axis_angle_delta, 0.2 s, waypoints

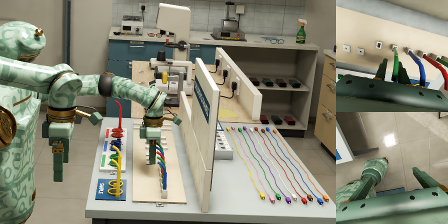R 286 -379 227, 0 0 -100, 0 -100 0, 110. L 532 132 61, 3 -1 -100, 1 -100 1, 26. Base. Camera 440 -1661 751, 7 96 -28, 100 -6 6

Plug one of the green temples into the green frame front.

left position: 0.4 0.0 0.0
base: 0.0 0.0 0.0
